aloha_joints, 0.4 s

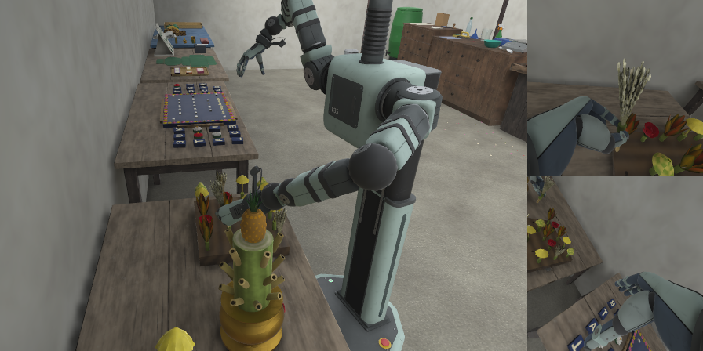R joints 168 23 -107 111 -73 -33 -55, 182 -546 1159, 0 0 -100, 100 0 0, 81, tips 13 -10 103, 18 89 104, 3 90 105, -11 90 102. L joints 85 35 57 103 0 21 -15, 505 -4 904, -7 -79 -60, -98 -6 19, 1, tips 13 -30 104, 13 -50 105, 5 -37 54, -8 -34 49. Torso joints 797. Base. Camera 803 849 1513, -39 -79 -47, -90 43 3
[1.478, 0.605, 0.988, 1.797, -0.006, 0.371, -0.261, 0.01, 0.013, -0.030, 0.104, 0.013, -0.050, 0.105, 0.005, -0.037, 0.054, -0.008, -0.034, 0.049, 2.930, 0.408, -1.862, 1.937, -1.274, -0.583, -0.961, 1.00, 0.013, -0.010, 0.103, 0.018, 0.089, 0.104, 0.003, 0.090, 0.105, -0.011, 0.090, 0.102, 0.797, 0.000, 0.000, 0.000]

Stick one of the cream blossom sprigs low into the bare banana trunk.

[1.761, 0.602, 1.136, 1.699, 0.564, 0.142, 0.296, 0.00, 0.014, -0.037, 0.101, 0.014, -0.043, 0.102, 0.005, -0.038, 0.053, -0.008, -0.035, 0.048, 2.929, 0.408, -1.862, 1.937, -1.275, -0.582, -0.961, 1.00, 0.013, -0.010, 0.103, 0.018, 0.089, 0.104, 0.003, 0.090, 0.105, -0.011, 0.090, 0.102, 0.797, 0.000, 0.000, 0.000]
